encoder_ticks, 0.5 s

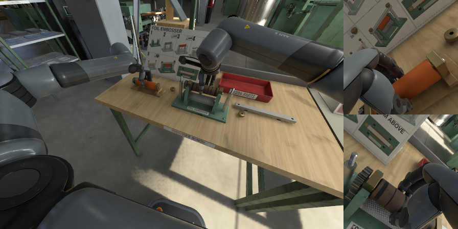R joints 95 44 -69 86 -114 85 -110, 602 9 114, 0 -1 -100, 99 -14 0, 32, tips 16 23 124, 26 72 124, 6 72 125, -15 72 121. L joints 68 83 -68 101 79 -50 30, 663 331 45, 0 0 -100, -99 17 0, 32, tips 16 -21 123, 26 -69 125, 6 -69 125, -15 -70 121. Torso joints 529. Base. Camera 129 23 422, 65 19 -74, 27 -96 0
3124,2546,1257,3031,754,3021,802,32,16,23,124,26,72,124,6,72,125,-15,72,121,2822,2993,1271,3192,2945,1477,2385,32,16,-21,123,26,-69,125,6,-69,125,-15,-70,121,529,0,0,2048

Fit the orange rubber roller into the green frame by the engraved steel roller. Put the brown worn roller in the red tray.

3179,2560,1291,2984,795,3062,746,17,21,61,108,24,52,118,6,58,121,-15,65,120,2904,2994,1330,3202,2996,1353,2390,17,20,-56,111,24,-49,119,6,-57,120,-15,-65,120,529,0,0,2048
